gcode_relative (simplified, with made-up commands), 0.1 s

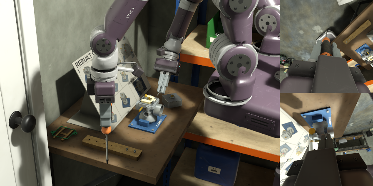R 421 -101 119, -11 60 -79, -99 -17 1, 4. L 320 391 280, -1 0 -100, 61 -79 0, 32. Base. Camera -231 1104 852, 46 -74 -48, -84 -54 3

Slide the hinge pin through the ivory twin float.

T1 G91 G1 X0.4 Y0.8 Z-1.3 A0.0 B0.0 C0.0 S6.1
T2 G91 G1 X0.0 Y0.0 Z0.0 A0.0 B0.0 C0.0 S23.1
